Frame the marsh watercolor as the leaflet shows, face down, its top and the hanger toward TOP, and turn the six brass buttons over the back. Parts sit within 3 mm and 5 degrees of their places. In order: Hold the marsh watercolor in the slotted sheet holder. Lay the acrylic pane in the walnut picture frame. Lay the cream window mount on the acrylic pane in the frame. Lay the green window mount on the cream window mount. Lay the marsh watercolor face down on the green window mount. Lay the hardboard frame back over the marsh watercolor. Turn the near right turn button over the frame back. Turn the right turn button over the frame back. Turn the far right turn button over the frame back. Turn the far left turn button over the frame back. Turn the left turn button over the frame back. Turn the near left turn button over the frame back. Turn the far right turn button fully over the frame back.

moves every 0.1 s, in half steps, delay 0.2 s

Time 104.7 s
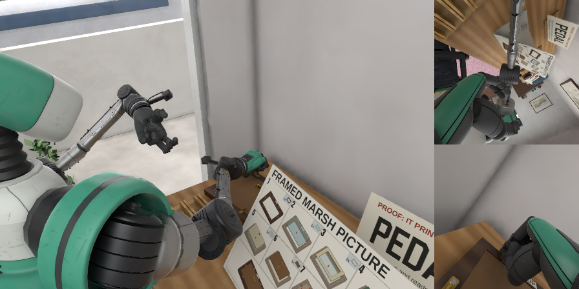C528 R521669518533585541555448566000t521544580i517549625m506543574r490540566l478539560e490628397 L463591451549463421482407532051t515486624i524421625m506420625r490459566l478461560e372627458

R498500473
R503500479i500498499
R507498486e515502487
R503488497
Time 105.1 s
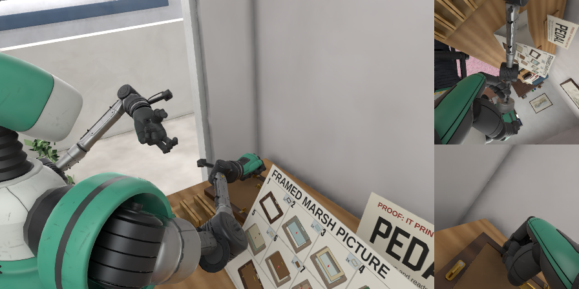C528 R519669514533585541555448565000t521544580i517549625m506543574r490540566l478539560e492632392 L463591451549463421482407532051t515486624i524421625m506420625r490459566l478461560e372627458

R497478503
R481476503
R463480500500498500500
R438486501
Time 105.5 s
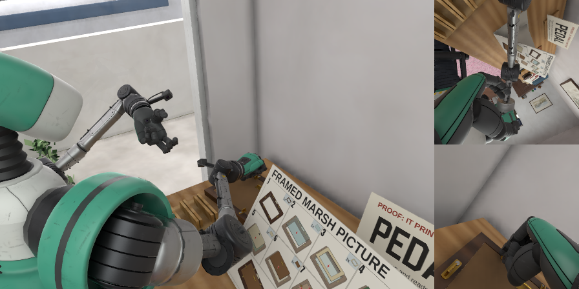C528 R519667512533585540555448565000t521544580i518546624m506543574r490540566l478539560e494632391 L463591451549463421482407532051t515486624i524421625m506420625r490459566l478461560e372627458

R421490500500496500500
R409496499
R409500499500496500500
R426506500e477506507
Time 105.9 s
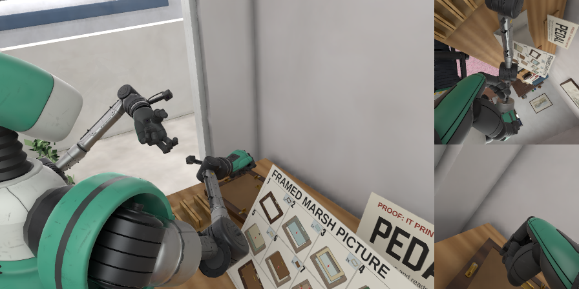C528 R508664512532585541554448566000t521544580i518545624m506543574r490540566l478539560e491634391 L463591451549463421482407532051t515486624i524421625m506420625r490459566l478461560e372627458

R449510499
R476508500
hold
R500500500
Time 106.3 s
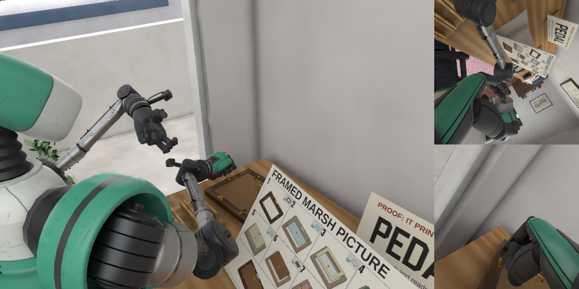C528 R493665512532585542553448567000t521544580i518545624m506543574r490540566l478539560e486636391 L463591451549463421482407532051t515486624i524421625m506420625r490459566l478461560e372627458

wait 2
R500512494
R504522489498500501500
R509520479
R515506477
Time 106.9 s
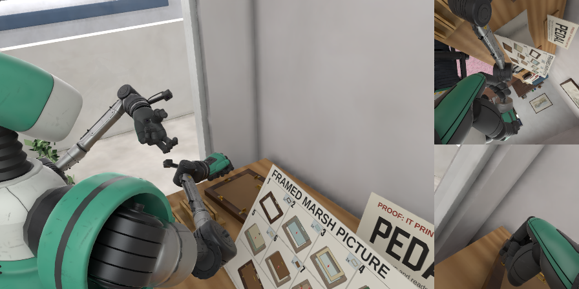C528 R492666512532585542553448567000t521544580i518545624m506543574r490540566l478539560e486636391 L463591451549463421482407532051t515486624i524421625m506420625r490459566l478461560e372627458

R520500477
R524500482
R528500489
R527500495
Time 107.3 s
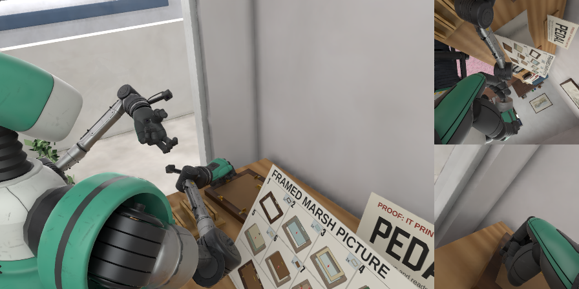C528 R495669507531586541553448567000t521544580i518545624m506543574r490540566l478539560e488639388 L463591451549463421482407532051t515486624i524421625m506420625r490459566l478461560e372627458

R520500502i499505502
R511498504i499506502
R504488502i499504501
R497476497i499504501
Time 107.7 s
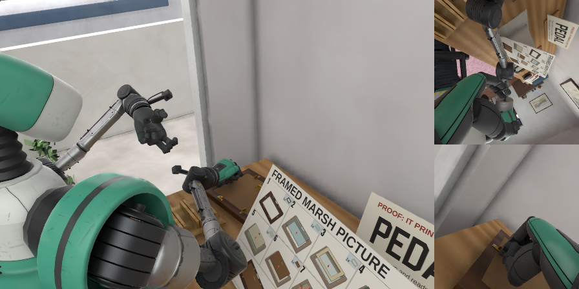C528 R499669506531586541553449567000t521544580i518545623m506543574r490540566l478539560e491639386 L463591451549463421482407532051t515486624i524421625m506420625r490459566l478461560e372627458

R491474484498500501500
R484480466497500503500i500502501
R477488443495500504500
R470492425494500505500i500501500e521522451
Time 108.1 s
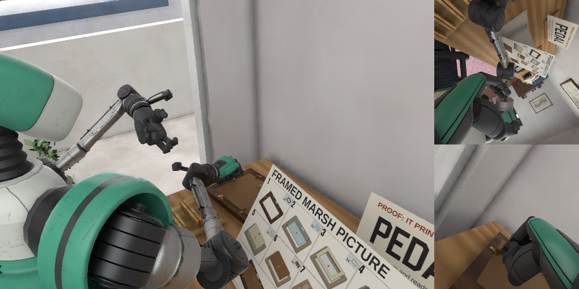C528 R499665505531586541553449568000t521544580i517547624m506543574r490540566l478539560e492639385 L463591451549463421482407532051t515486624i524421625m506420625r490459566l478461560e372627458

R467498415492500507500e521522445
R467500418491500505500e517520446
R473506431491500505500e509518458
R481510453494500505500e505512469
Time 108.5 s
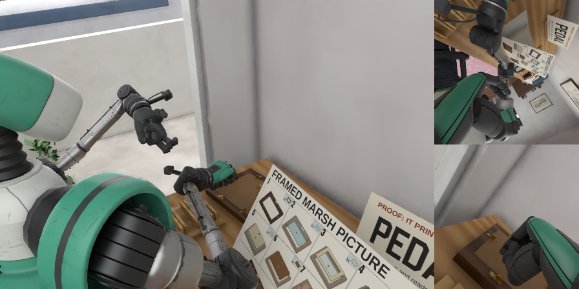C528 R494664491528588538555453569000t521544580i517548624m506543574r490540566l478539560e495643375 L463591451549463421482407532051t515486624i524421625m506420625r490459566l478461560e372627458

R489508475
hold
hold
R500500500
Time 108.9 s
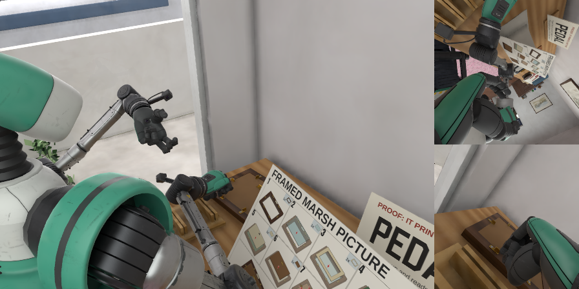C528 R489665481525590534556457571000t521544580i517548624m506543574r490540566l478539560e497646368 L463591451549463421482407532051t515486624i524421625m506420625r490459566l478461560e372627458

R500500500
R501508502499502498500
R504524507499506498500
R510526512499506498500
R519516516500504500500
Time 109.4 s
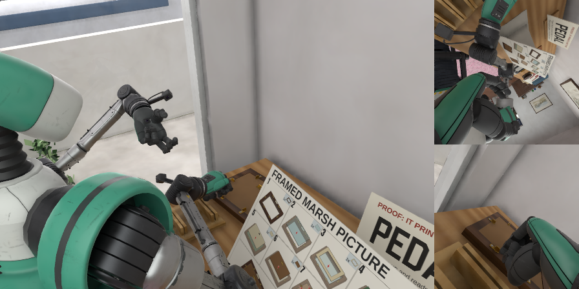C528 R489666481525591534556458571000t521544580i517548624m506543574r490540566l478539560e497646368 L463591451549463421482407532051t515486624i524421625m506420625r490459566l478461560e372627458

R526504518i499503501
R523504520i499504502
R518504524i499503501
R509502526
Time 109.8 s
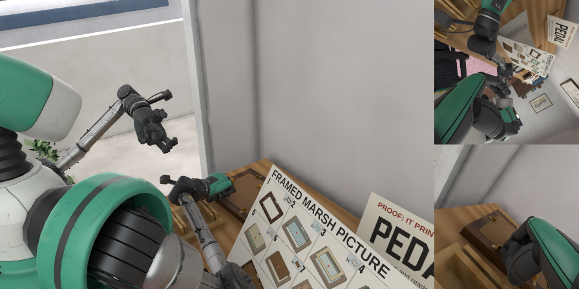C528 R492669484527591533558458569000t521544580i517547624m506543574r490540566l478539560e495646371 L463591451549463421482407532051t515486624i524421625m506420625r490459566l478461560e372627458

R501498523i500498499
R495498515i500501500
R495492507
R500482500
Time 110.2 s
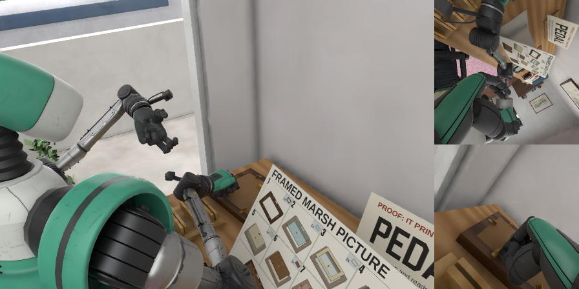C528 R495669488527591532559458569000t521544580i517546624m506543574r490540566l478539560e494645374 L463591451549463421482407532051t515486624i524421625m506420625r490459566l478461560e372627458

R503472497
R503466497
R500472497
hold
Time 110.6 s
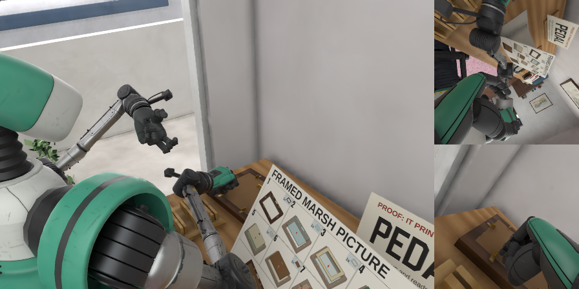C528 R495666489527591533558458569000t521544580i518546624m506543574r490540566l478539560e494644375 L463591451549463421482407532051t515486624i524421625m506420625r490459566l478461560e372627458

R500496500i500502501
hold
hold
R513494502500506500500e505492506
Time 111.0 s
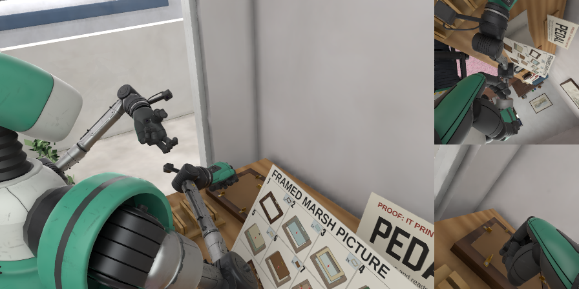C528 R495663489527591533558458569000t521544580i518546624m506543574r490540566l478539560e495644375 L463591451549463421482407532051t515486624i524421625m506420625r490459566l478461560e372627458

R527490503502512499500
R546492505502518496500
R559500507502524496500
R577502510503532495500
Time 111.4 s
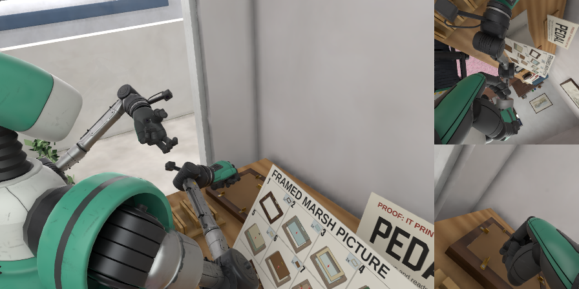C528 R497662489528590532561457567000t521544580i518548625m506543574r490540566l478539560e496642377 L463591451549463421482407532051t515486624i524421625m506420625r490459566l478461560e372627458

R590504513503538495500
R597508512503540495500
R594508514505540493500
R584508512505536493500
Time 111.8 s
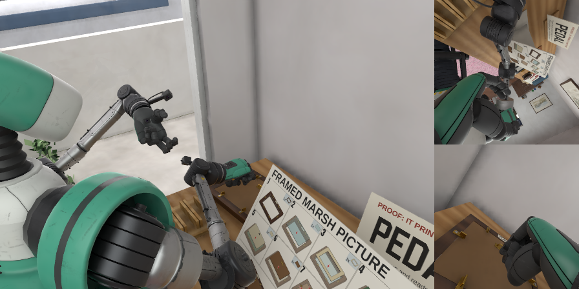C528 R510662491536589528570455555000t521544580i518548625m506543574r490540566l478539560e494640381 L463591451549463421482407532051t515486624i524421625m506420625r490459566l478461560e372627458

R570508508503530495500
R553512507502522496500
R538512504502516496500
R520508502
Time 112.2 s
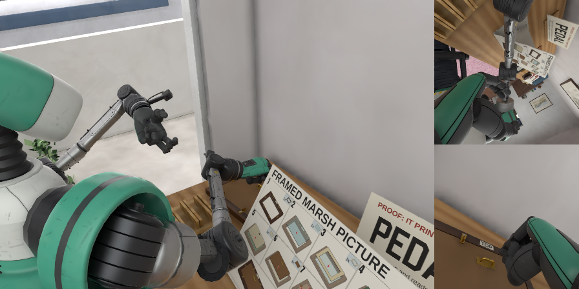C528 R530664493546587518581451532000t521544580i518548625m506543574r490540566l478539560e491634390 L463591451549463421482407532051t515486624i524421625m506420625r490459566l478461560e372627458

R507502499502504499500
R500500500
hold
hold
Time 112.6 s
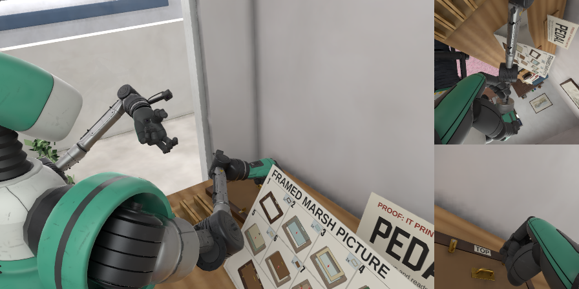C528 R536666494549586515582449525000t521544580i518548625m506543574r490540566l478539560e490631394 L463591451549463421482407532051t515486624i524421625m506420625r490459566l478461560e372627458

R500510497
R501520492
R501520486
R500508482
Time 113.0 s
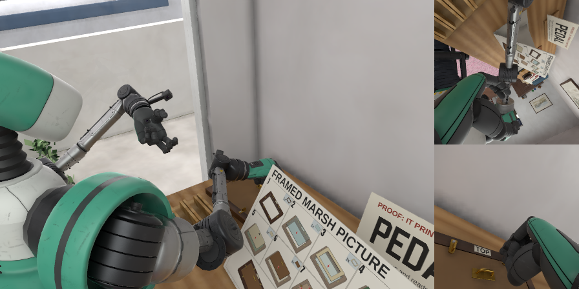C528 R535666494549586515582449525000t521544580i518548625m506543574r490540566l478539560e490631394 L463591451549463421482407532051t515486624i524421625m506420625r490459566l478461560e372627458

R498500483
R500500484
R501500489e512504490
R504500489i499500500
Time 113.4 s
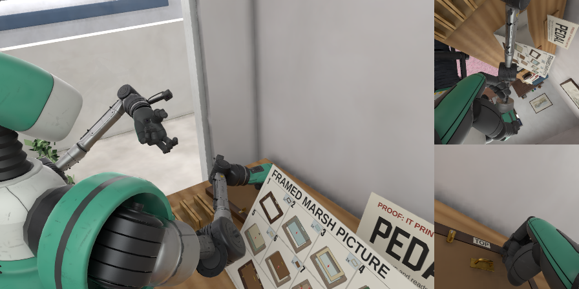C528 R536669491549586516582449525000t521544580i518548625m506543574r490540566l478539560e491634391 L463591451549463421482407532051t515486624i524421625m506420625r490459566l478461560e372627458

R505498490
R503500492
hold
hold
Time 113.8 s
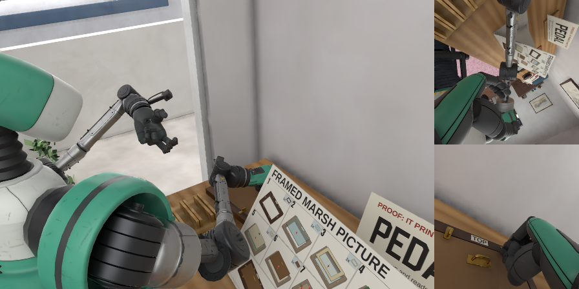C528 R536669489549586516582449525000t521544580i517547624m506543574r490540566l478539560e493635389 L463591451549463421482407532051t515486624i524421625m506420625r490459566l478461560e372627458

hold
R500492500
R499482498
R495462491500496500500
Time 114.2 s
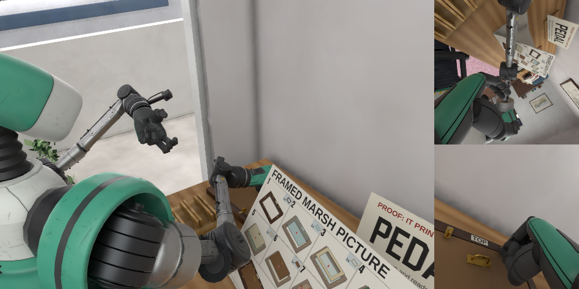C528 R536669488549586515582449525000t521544580i517547624m506543574r490540566l478539560e493635388 L463591451549463421482407532051t515486624i524421625m506420625r490459566l478461560e372627458

R489448481500494500500
R483436462500488500500
R479428447500484500500
R477424433500482500500e548516427
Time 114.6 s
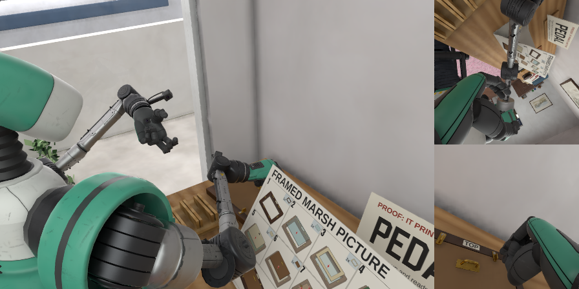C528 R534661486548586517582449527000t521544580i517548625m506543574r490540566l478539560e495636386 L463591451549463421482407532051t515486624i524421625m506420625r490459566l478461560e372627458

R474422427500480500500e547508426
R475426424500480500500e544504428
R476432431500480500500
R483452449498486501500
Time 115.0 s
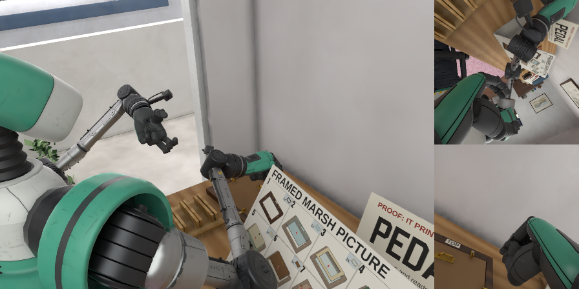C528 R529646472546586524577449538000t521544580i517548625m506543574r490540566l478539560e504639372 L463591451549463421482407532051t515486624i524421625m506420625r490459566l478461560e372627458

R488468471498490501500
R494484487
hold
hold
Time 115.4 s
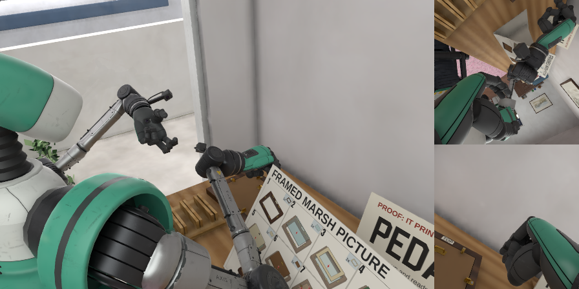C528 R526637463543586528573449545000t521544580i517548625m506543574r490540566l478539560e509639362 L463591451549463421482407532051t515486624i524421625m506420625r490459566l478461560e372627458

hold
Rt500500502i500503501m500500501
R500500500t499499516i499517504m499501512r500499505l500499501
Rt497483537i500537504m498511532r499500524l501497514
Rt495454540i502547499m498540546r497526550l499510538
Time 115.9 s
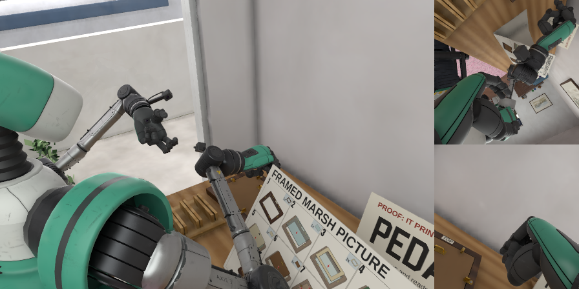C528 R526636463543586528573449545000t521544582i517550625m506543575r490540566l478539560e510639362 L463591451549463421482407532051t515486624i524421625m506420625r490459566l478461560e372627458

Rt496449525i504534497m498559536r497554549l495544546
Rt497462506i504523495m500550516r498563527l494565526
Rt499482498m500523501r500542505l496549504
Rm500509500r501516498l499525493
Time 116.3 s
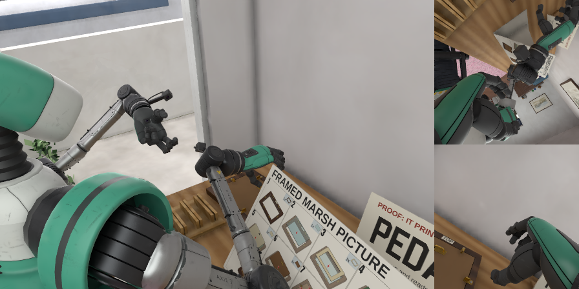C528 R526637463543586528573449545067t516506625i518595627m504580623r488564617l476550600e510639362 L463591451549463421482407532051t515486624i524421625m506420625r490459566l478461560e372627458

Rr500506499l500509495
Rl500505497
hold
hold
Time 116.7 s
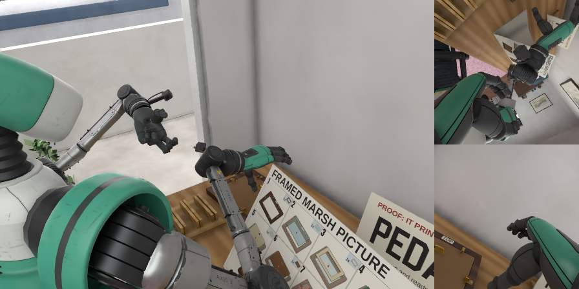C528 R526637463543586528573449545096t515488623i521606624m504607626r488606622l472603603e510639362 L463591451549463421482407532051t515486624i524421625m506420625r490459566l478461560e372627458

hold
hold
hold
hold
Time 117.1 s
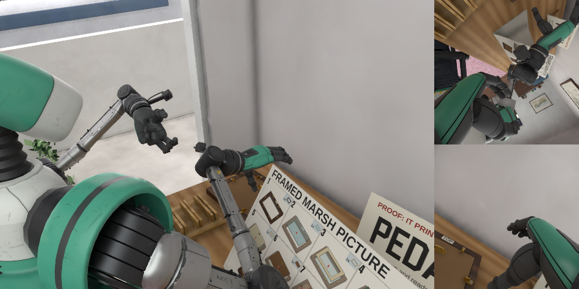C528 R526637463543586528573449545096t515488623i521606624m504607626r487607622l472604602e510639362 L463591451549463421482407532051t515486624i524421625m506420625r490459566l478461560e372627458

hold
hold
hold
hold
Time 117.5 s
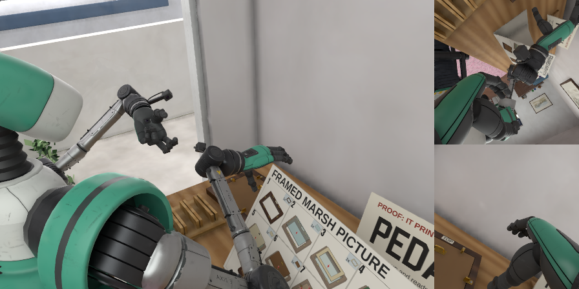C528 R526637463543586528573449545096t515488623i521606624m504607626r487607622l472604602e510639362 L463591451549463421482407532051t515486624i524421625m506420625r490459566l478461560e372627458

done
